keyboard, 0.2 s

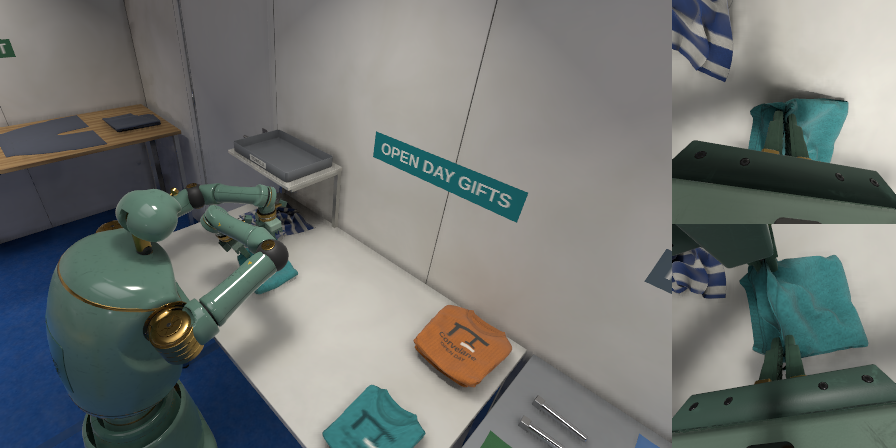R -281 901 1105, 35 89 29, 64 0 -77, 6. L -196 900 1179, 8 99 6, 65 0 -76, 6. Base. Camera 997, 3 56 83, 100 -5 0

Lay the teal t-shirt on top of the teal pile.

R> d3 r7 s4 L> d4 r7 s4 x1
